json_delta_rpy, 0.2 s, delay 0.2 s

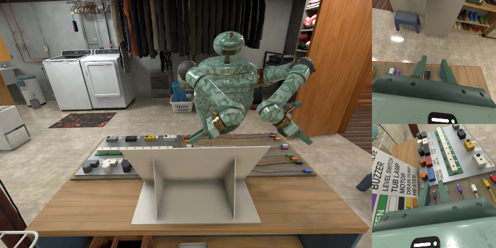R 566 -224 144, -2 -82 -57, -100 3 -1, 22. L 584 257 145, 11 81 -58, 99 -15 -1, 36. Base. Camera 1226 -232 537, -90 -2 -43, -1 100 -3

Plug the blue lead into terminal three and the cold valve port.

{"right": {"position": {"x": 9.7, "y": 3.3, "z": -31.6}, "rotation": {"roll": 0.2, "pitch": -0.1, "yaw": -0.2}}, "left": {"position": {"x": 12.5, "y": 0.8, "z": -31.2}, "rotation": {"roll": 0.0, "pitch": -0.2, "yaw": -0.8}, "grip": 0.27}}
